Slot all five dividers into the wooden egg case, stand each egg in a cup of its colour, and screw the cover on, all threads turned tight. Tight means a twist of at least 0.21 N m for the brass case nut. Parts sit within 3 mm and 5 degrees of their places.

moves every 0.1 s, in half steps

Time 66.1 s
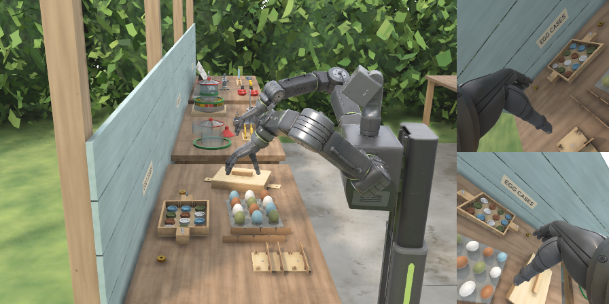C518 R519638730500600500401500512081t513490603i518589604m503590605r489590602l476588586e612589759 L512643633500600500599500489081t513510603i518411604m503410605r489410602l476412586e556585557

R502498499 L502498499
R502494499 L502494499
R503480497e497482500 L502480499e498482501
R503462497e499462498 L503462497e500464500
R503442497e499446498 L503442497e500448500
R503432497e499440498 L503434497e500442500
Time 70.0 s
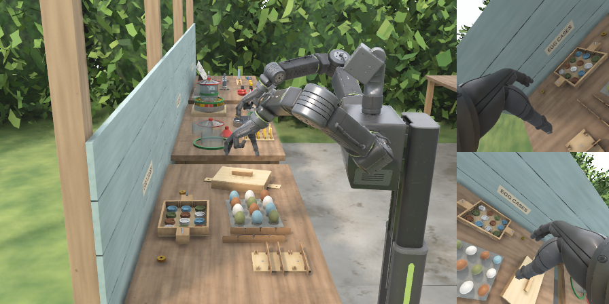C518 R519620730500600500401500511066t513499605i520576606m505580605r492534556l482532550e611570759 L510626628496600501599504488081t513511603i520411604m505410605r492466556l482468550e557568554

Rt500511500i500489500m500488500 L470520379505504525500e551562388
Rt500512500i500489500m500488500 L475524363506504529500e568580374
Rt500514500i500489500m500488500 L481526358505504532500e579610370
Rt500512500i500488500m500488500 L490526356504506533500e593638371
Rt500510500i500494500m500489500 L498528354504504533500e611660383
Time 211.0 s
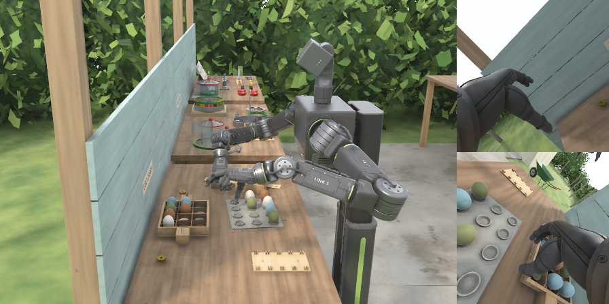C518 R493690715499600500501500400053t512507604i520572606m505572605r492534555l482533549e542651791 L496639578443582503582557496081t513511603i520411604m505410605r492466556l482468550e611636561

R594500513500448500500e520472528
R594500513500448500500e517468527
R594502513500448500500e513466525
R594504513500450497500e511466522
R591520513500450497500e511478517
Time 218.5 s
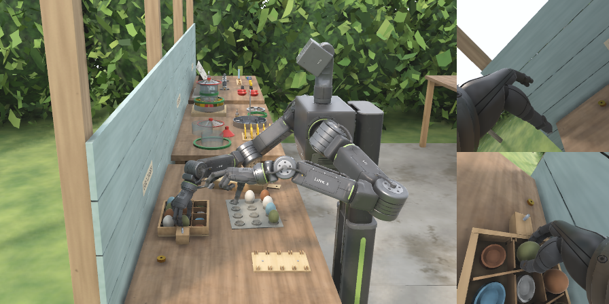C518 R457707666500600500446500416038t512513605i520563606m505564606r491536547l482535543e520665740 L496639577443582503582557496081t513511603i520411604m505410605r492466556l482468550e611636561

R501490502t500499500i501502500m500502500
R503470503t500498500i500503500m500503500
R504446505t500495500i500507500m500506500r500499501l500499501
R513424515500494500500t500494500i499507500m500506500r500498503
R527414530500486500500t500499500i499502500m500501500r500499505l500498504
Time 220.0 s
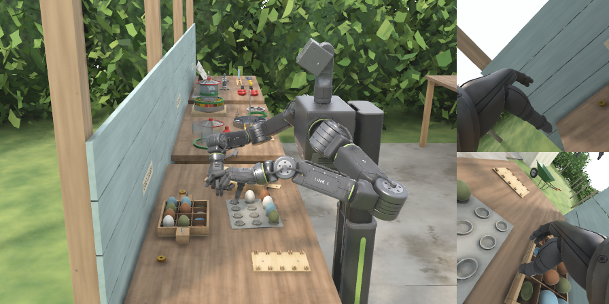C518 R490690702499600500502500400053t512507605i520572606m505572605r491534555l482533550e533654782 L496639577443582503582557496081t513511603i520411604m505410605r492466556l482468550e611635561

R606500612500448497500
R604500611500446497500
R604500611500446497500
R600504609500448497500i500501500m500501500
R595518603500452497500
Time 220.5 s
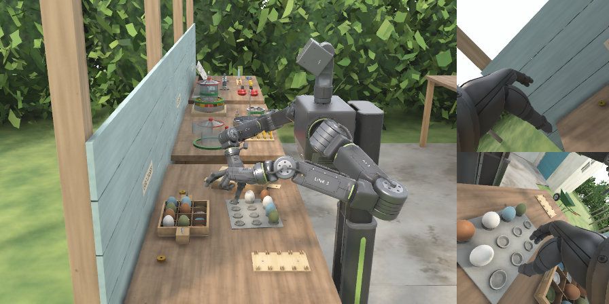C518 R511690725499600500539500408054t512506605i520573606m505573605r491534555l482533550e548643799 L496639578443582503582557496081t513511603i520411604m505410605r492466556l482468550e611635561

R585536591500456497500
R563550567500468497500
R540556542500480500500
R521544522500490500500
hold
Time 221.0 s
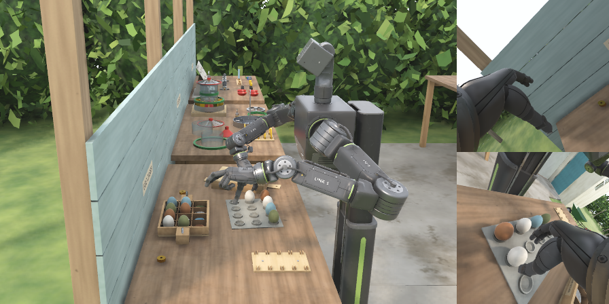C518 R521699736500600499555500416055t512506605i520573606m505573605r491534555l482533550e556637804 L496639578443582503582557496081t513511603i520411604m505410605r492466556l482468550e611635561

hold
hold
hold
hold
R503520500t500502500m500499500
R503540500502500499500t500507500i500497500m500496500r500500499l501500499
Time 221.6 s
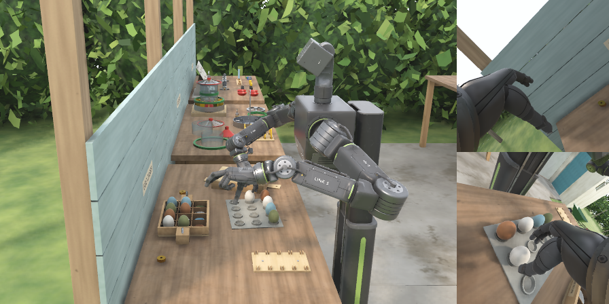C518 R521701736500600500555500417054t512507605i520573606m505573605r491534555l482533550e556638804 L496639578443582503582557496081t513511603i520411604m505410605r492466556l482468550e611635561

R503554500t500504500i500496500m500495500r500499501l501500500
R501554502t500504500i500496500m500495500
R500538500t500503500i500495500m500495500
Rt500504500i500495500m500495500
R503508500i500495500m500495500
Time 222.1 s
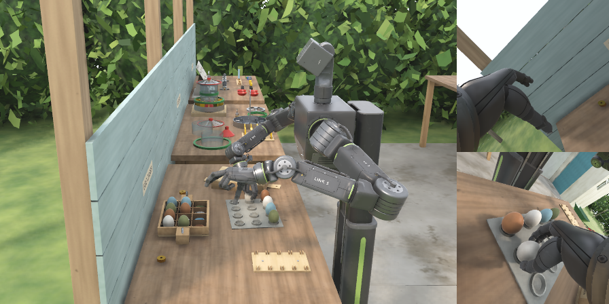C518 R521709736501600500555500417040t513513605i520566606m505565606r491533556l482533550e556642802 L496639578443582503582557496081t513511603i520411604m505410605r492466556l482468550e611635561

R503502500t500504500i500495500m500494500
Rt500504500i500494500m500500499
Rt500503499i500498499m500498499
Rt501509498i499497499m500496498r500501498l500500499
Rt501513498i499494499m500492499r500500497l500500498
Rt501510498i499495499m500494499
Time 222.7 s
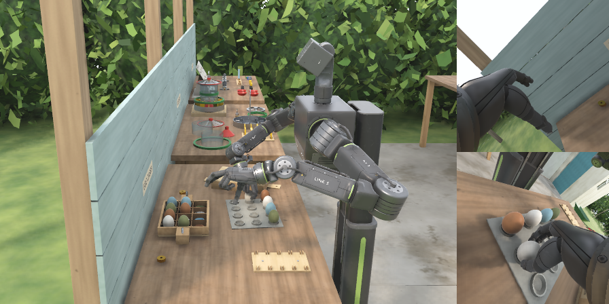C518 R521710736501600500555500417036t513515604i520564605m505564605r491534554l482533549e556642802 L496639578443582503582557496081t513511603i520411604m505410605r492466556l482468550e611635561

Rm500494499r500500498l501500498
R501496502t501510498i499494499r500500498l501500498
R501476502m500493498r500500498
R501450502
R503426500r500500498l500500498
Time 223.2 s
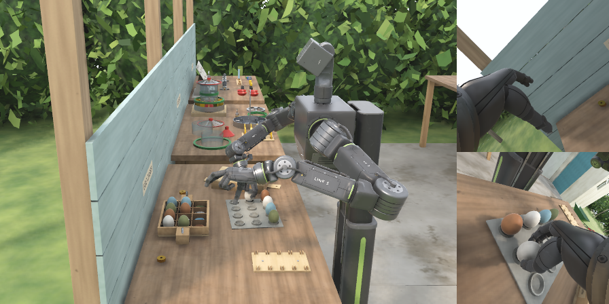C518 R521707736500600500555500417035t513515604i520563605m505563605r492533551l483533546e556641802 L496639578443582503582557496081t513511603i520411604m505410605r492466556l482468550e611635561

R502410499
R495402494500504500500t500513498r500500498l500500498
R486402486500510500500t500515497i500494499m500493498r500501498l500501498
R463416468500522500500i500493499
R445436452500534500500
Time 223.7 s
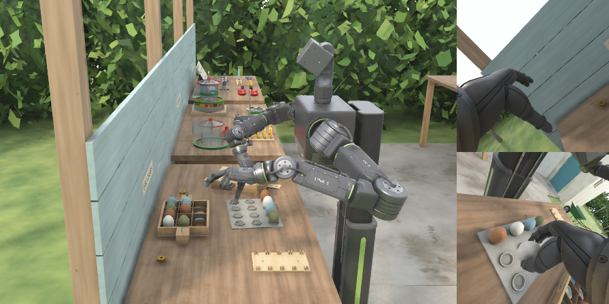C518 R520691735500600501553500415035t513515604i520563605m505563605r492534549l482534544e555635804 L496639578443582503582557496081t513511603i520411604m505410605r492466556l482468550e611635561

R428460438500542500500m500492498r500501499l500501499
R420480431498548501500
R417492428498550501500
R417496428498550501500
R416498427498550501500r500501499
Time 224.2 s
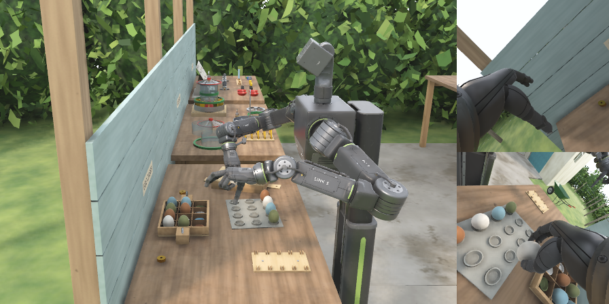C518 R504684721500600501523501403035t513515604i521563605m505563605r492535548l482535543e545642797 L496639578443582503582557496081t513511603i520411604m505410605r492466556l482468550e611635561

R417498428498550501500
R416500427500552503500
R416500427500552503500
R416500427500552503500
R416498427500550503500
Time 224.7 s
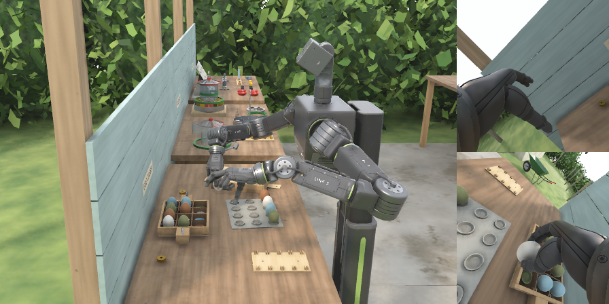C518 R487684707501600501489501401035t513515604i521563605m505563605r492536547l482535543e534649786 L496639578443582503582557496081t513511603i520411604m505410605r492466556l482468550e611635561

R417500428500550503500
R416498427500550503500
R416498427500550503500e454532413
R415498425500550503500e472570378
R415506428500550503500e493596347
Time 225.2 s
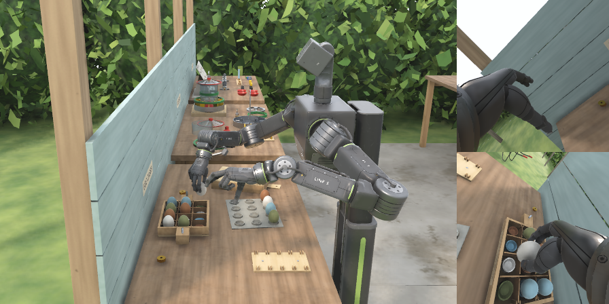C518 R470684693500600501457501410035t513515604i521563605m505563605r492536547l482535543e524655770 L496639578443582503582557496081t513511603i520411604m505410605r492466556l482468550e611635561

R420520431498550501500e509600332
R434546445500544500500e518578355
R452570457500536500500e522554391
R471580474
R485574489
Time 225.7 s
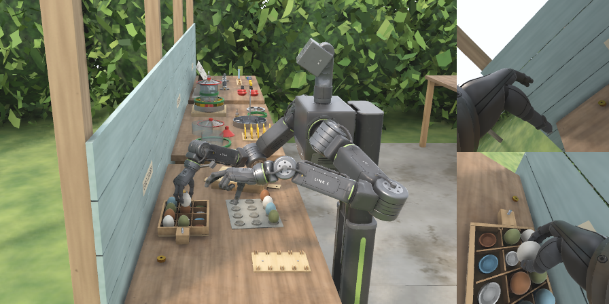C518 R457692681501600500434500425035t512515604i521563605m505563605r492536547l482535543e526669745 L496639577443582503582557496081t513511603i520411604m505410605r492466556l482468550e611635561

R496552498e512512493
R501528502501502502500e506504501
Re501500504
hold
hold
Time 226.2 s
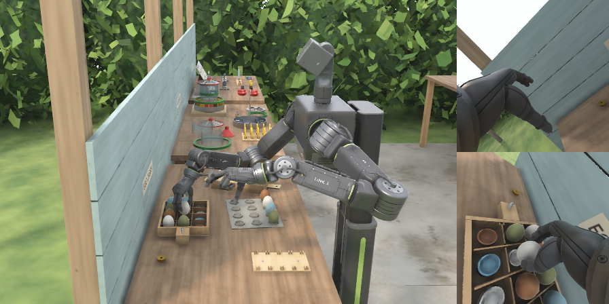C518 R456699681500600500433501426035t512515604i521563605m505563605r492536547l482535543e527671744 L496639577443582503582557496081t513511603i520411604m505410605r492466556l482468550e611635561

R503500500
R503502500
R503512500
R501522502498500501500
R501530502t502515497i498493499
R501532502
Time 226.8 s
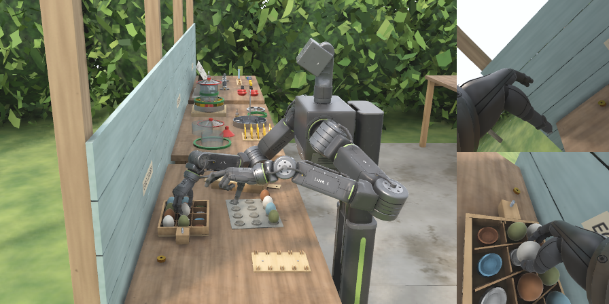C518 R456702681500600500433500426035t513515604i520563605m505563605r492536547l482535543e528672744 L496639577443582503582557496081t513511603i520411604m505410605r492466556l482468550e611635561

R501532502
R503528503
R503520503
hold
hold
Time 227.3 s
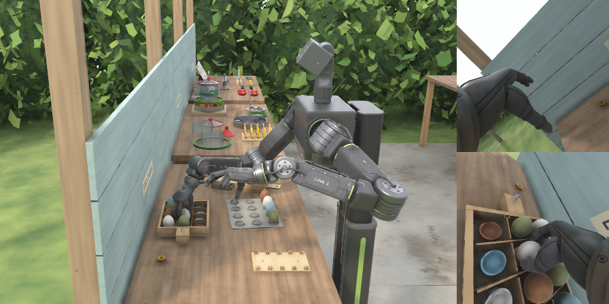C518 R456707681500600500433500426035t513515604i520563605m505563605r492536547l482535543e529673744 L496639577443582503582557496081t513511603i520411604m505410605r492466556l482468550e611635561

hold
Rt500511498i500495499m500495499
R501498502t500504500i500498500m500498500
R501496502t500499500i500501500m500501500
R501490502t500499500i500501500m500501500
R501468502t500499500i500502500m500502500
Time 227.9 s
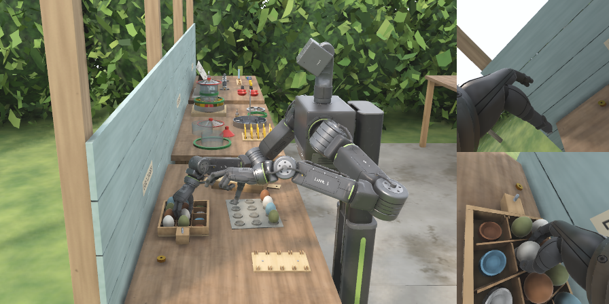C518 R456707681500600500433500426038t513513604i520564605m505564605r492536547l482535543e529673744 L496639577443582503582557496081t513511603i520411604m505410605r492466556l482468550e611635561

R504442502500498500500t500498500i500503500m500502500
R508416504500492500500t500495500i500506500m500506500r500499501l500500501
R515404506500484500500t500498500i500502500m500502500r500498503l501498502
R523414509500470500500t500495500i500505500m500505500r500499505l500499503e472470529
R533432512500460500500t499498500i500502500m500502500l501498504e471462547
